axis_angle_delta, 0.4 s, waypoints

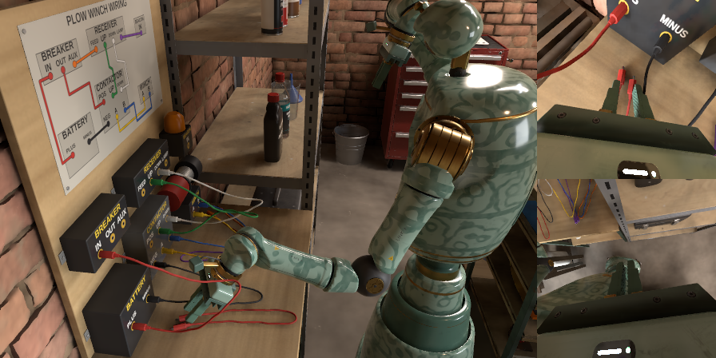R 264 -105 418, 32 12 -94, 35 -94 0, 6. L 514 550 37, 50 41 -76, 63 -78 0, 24. Base. Camera 64 1118 794, 35 -79 -50, -92 -40 0

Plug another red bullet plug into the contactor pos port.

right position: 0.0 0.0 0.0; gripper: 0.8
left position: 0.7 -1.2 0.0; rotation: -0.55 -0.22 -0.81 0.1
base: 0.0 0.0 0.0
